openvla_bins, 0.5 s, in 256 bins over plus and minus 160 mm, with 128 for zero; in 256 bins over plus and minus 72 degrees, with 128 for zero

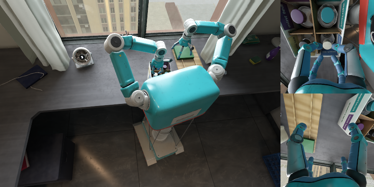R 310 -318 1182, -3 50 87, -91 -36 18, 126, tips 0 -71 123, 71 0 123, 0 71 123, -71 0 123. L 116 -166 1148, -3 51 86, 74 59 -32, 36, tips 0 25 123, 25 0 124, 0 -25 123, -25 0 123. Base. Camera 1930, 4 -50 -87

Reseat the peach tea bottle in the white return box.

128 128 128 128 128 128 255 128 128 128 128 128 128 128 128 128 128 128 128 127 139 145 127 128 128 72 128 128 128 128 128 128 128 128 128 128 128 128 128 128 128
